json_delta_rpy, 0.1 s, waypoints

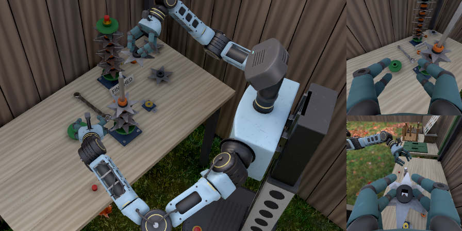R 557 -56 423, 11 86 -50, 99 -13 -1, 28, tips 19 -22 131, 19 22 131, -19 25 132, -19 -25 131. L 604 218 260, 54 -68 -50, -78 -62 0, 53, tips 19 35 131, 19 -35 131, -19 -35 131, -19 35 131. Base. Camera 20 885 1429, 22 -57 -79, -90 -43 5

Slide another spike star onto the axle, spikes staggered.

{"right": {"position": {"x": 3.9, "y": 4.0, "z": 7.5}, "rotation": {"roll": 0.2, "pitch": -0.3, "yaw": -0.4}, "thumb": {"thumb_x": 0.0, "thumb_y": 0.3, "thumb_z": -0.3}, "index": {"index_x": 0.0, "index_y": 0.7, "index_z": -0.5}, "middle": {"middle_x": 0.0, "middle_y": -24.0, "middle_z": -9.0}, "ring": {"ring_x": 0.0, "ring_y": 22.4, "ring_z": -7.9}}, "left": {"position": {"x": -0.2, "y": -0.2, "z": -0.1}, "rotation": {"roll": -0.3, "pitch": 0.3, "yaw": -0.3}, "thumb": {"thumb_x": 0.0, "thumb_y": 0.2, "thumb_z": 0.0}, "index": {"index_x": 0.0, "index_y": -0.3, "index_z": 0.0}, "middle": {"middle_x": 0.0, "middle_y": 0.6, "middle_z": -0.2}, "ring": {"ring_x": 0.0, "ring_y": -0.3, "ring_z": 0.2}}, "base": {"forward": 0.0, "left": 0.2, "turn_left": 0.0}}
